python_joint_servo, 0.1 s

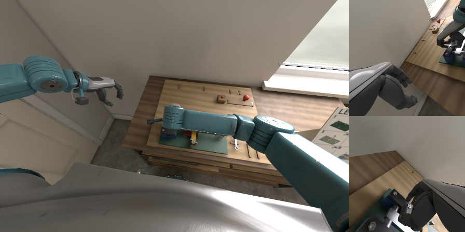R joints 62 4 -89 98 18 -94 89, 426 64 77, 0 0 -100, 100 1 0, 5, tips 18 32 107, 18 61 108, 7 43 74. L joints 100 88 -105 131 63 -48 33, 411 321 199, 0 0 -100, -94 34 0, 33, tips 15 -23 124, 23 -70 126, 7 -71 126. Torso joints 326. Base. Camera 130 13 587, 53 9 -85, 17 -99 0
right.servo_j([1.077, 0.067, -1.546, 1.703, 0.320, -1.634, 1.559])
right.gripper.move(0.005)
right.move_thumb(0.018, 0.032, 0.107)
right.move_index(0.018, 0.061, 0.108)
right.move_middle(0.007, 0.043, 0.074)
left.servo_j([1.747, 1.531, -1.835, 2.291, 1.100, -0.844, 0.575])
left.gripper.move(0.033)
left.move_thumb(0.015, -0.023, 0.124)
left.move_index(0.023, -0.070, 0.126)
left.move_middle(0.007, -0.071, 0.126)
torso.move(0.326)
base.move(0.000, 0.000, 0.000)

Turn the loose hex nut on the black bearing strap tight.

right.servo_j([1.082, 0.144, -1.557, 1.790, 0.326, -1.639, 1.574])
right.gripper.move(0.004)
right.move_thumb(0.017, 0.033, 0.106)
right.move_middle(0.006, 0.043, 0.074)
left.servo_j([1.748, 1.529, -1.833, 2.295, 1.098, -0.849, 0.579])
left.move_thumb(0.015, -0.022, 0.124)
